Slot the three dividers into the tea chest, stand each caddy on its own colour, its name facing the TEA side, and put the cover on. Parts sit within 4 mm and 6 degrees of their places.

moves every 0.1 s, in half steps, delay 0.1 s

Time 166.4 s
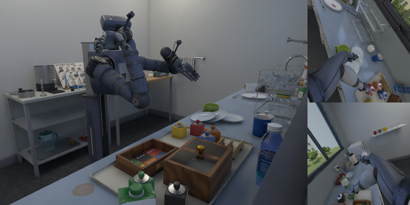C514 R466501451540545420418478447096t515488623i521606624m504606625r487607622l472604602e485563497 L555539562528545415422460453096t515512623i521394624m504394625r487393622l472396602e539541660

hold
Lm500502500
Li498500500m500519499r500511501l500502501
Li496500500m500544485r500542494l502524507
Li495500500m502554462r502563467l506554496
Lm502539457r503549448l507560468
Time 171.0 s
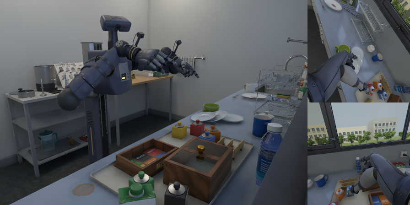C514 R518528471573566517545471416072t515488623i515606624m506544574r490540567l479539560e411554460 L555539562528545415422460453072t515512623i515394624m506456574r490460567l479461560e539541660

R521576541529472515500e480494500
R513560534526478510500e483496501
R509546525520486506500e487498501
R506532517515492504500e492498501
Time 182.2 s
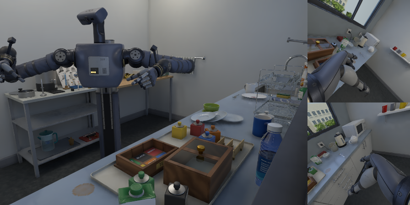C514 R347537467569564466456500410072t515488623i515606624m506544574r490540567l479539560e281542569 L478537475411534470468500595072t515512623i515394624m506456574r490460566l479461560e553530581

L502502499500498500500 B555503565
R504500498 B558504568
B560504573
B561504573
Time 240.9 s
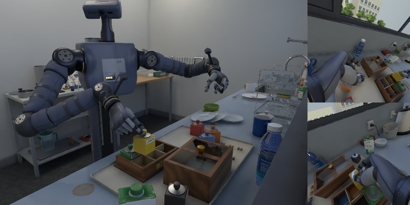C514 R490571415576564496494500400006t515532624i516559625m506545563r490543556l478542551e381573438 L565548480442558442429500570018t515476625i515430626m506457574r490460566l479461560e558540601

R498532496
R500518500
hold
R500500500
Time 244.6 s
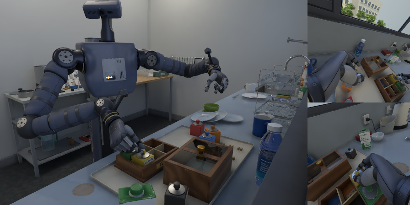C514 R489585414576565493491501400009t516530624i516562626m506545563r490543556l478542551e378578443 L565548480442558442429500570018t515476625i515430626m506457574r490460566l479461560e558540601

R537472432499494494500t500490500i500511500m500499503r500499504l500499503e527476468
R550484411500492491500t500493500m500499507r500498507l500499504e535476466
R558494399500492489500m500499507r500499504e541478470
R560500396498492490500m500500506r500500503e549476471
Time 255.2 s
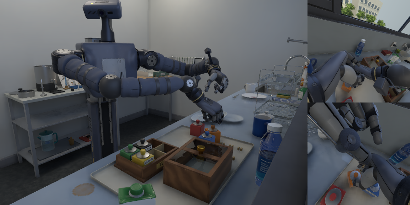C514 R568584476518592534588500453022t515521624i515572626m507543574r490540566l478539559e459539449 L565548480442558442429500570018t515476625i515430626m506457574r490460566l479461560e558540601

R501530497t500504500i500495500
R499522498t500504500i500495500
R500514500t500504500i500494500
Rt500504500i500494500
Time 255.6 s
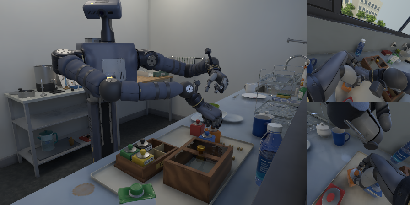C514 R568589476519592534588499453014t515525624i515566626m507543574r490540566l478539559e459542450 L565548480442558442429500570018t515476625i515430626m506457574r490460566l479461560e558540601

Rt500504500i500494500
Rt500504500i501494500
Rt500504500i501494500
Rt500504500
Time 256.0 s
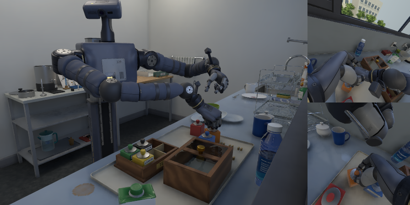C514 R568589476519592534588499453007t515529624i516560626m507543574r490540566l478539559e459542450 L565548480442558442429500570018t515476625i515430626m506457574r490460566l479461560e558540601

Rt500503499i500496498
Rt500507498i501492497m500500498r500500498l501500498
R499498498t501512496i502488495m500500497r500500497
R499482498i502489496m500500497r500500497l501500497
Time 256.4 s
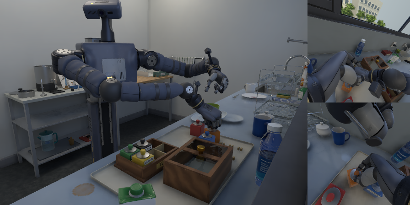C514 R568589476519592534588500453006t515530624i516558625m507543573r490540565l479539558e459542450 L565548480442558442429500570018t515476625i515430626m506457574r490460566l479461560e558540601

R498462501i502488496m500500497r500500497
R496440500500504500500m500500497r500500497l500500498e500460485
R489424494500508500500m500500497r500500497l500500498e497438473
R468420477500516500500e478436455
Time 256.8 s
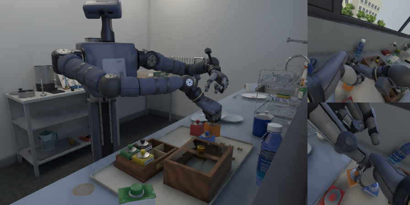C514 R568580475520592534587499451005t515530624i516558625m507544569r490540561l479540555e459538448 L565548480442558442429500570018t515476625i515430626m506457574r490460566l479461560e558540601

R442426458500524500500m500500497r500501497l500501498
R424444444500528500500
R413466439502530499500m500500497l500501498
R409484436503532501500m500500497r499501498l500501498e425490442
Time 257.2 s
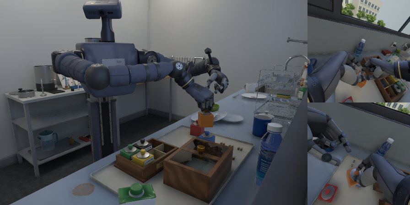C514 R555566466526592529577499436005t515530624i516558625m507544566r491541558l479541553e451527436 L565548480442558442429500570018t515476625i515430626m506457574r490460566l479461560e558540601

R409494434501532502500
R410498433501534502500m500501499r499501499
R409500436501534502500
R409500436500534500500r500502499
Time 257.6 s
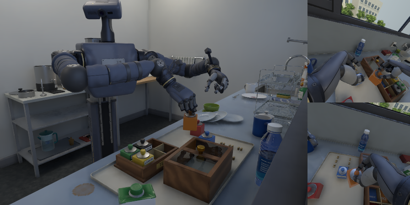C514 R533564450533592522556500417006t515530624i516558625m507544563r490542556l478542551e431527423 L565548480442558442429500570018t515476625i515430626m506457574r490460566l479461560e558540601

R409502436500534500500
R409502434501534502500
R409504434501532502500
R411512435501528502500
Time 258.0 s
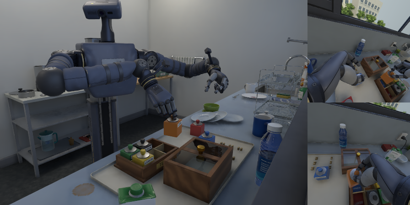C514 R516564437537592514536500407006t515530624i516558625m507545563r490543556l478542551e418528418 L565548480442558442429500570018t515476625i515430626m506457574r490460566l479461560e558540601

R417524439501524502500e423506489
R441538457498518501500
R470548478498512501500
R490544493
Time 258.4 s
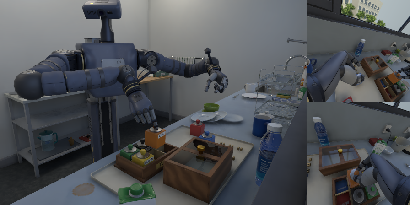C514 R501571425539592508520499402006t515530624i516558625m507545563r490543556l478542551e402531416 L565548480442558442429500570018t515476625i515430626m506457574r490460566l479461560e558540601

R499532498
R500518500
hold
hold
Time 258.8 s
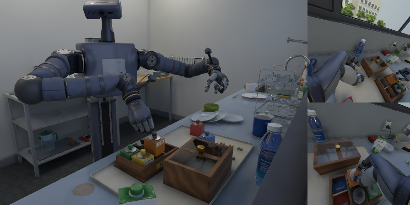C514 R500577425539592507519499402006t515530624i516558625m507545563r490543556l478542551e401535417 L565548480442558442429500570018t515476625i515430626m506457574r490460566l479461560e558540601

hold
hold
R502502499501504502500
R502504499501508502500
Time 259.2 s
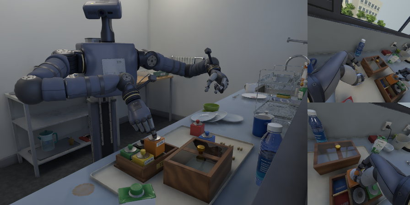C514 R500577425538592507518500402006t515530624i516558625m507545563r490543556l478542551e402535417 L565548480442558442429500570018t515476625i515430626m506457574r490460566l479461560e558540601

R500506500500506500500
R500508500
R500510500t503512497
R499510498
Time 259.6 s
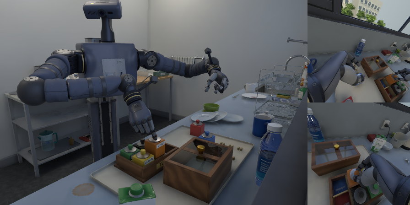C514 R501578425538592506515500401006t515530624i516558625m507545563r490543556l478542551e403536417 L565548480442558442429500570018t515476625i515430626m506457574r490460566l479461560e558540601

R497510499
R498510501
R500510500
R500510500
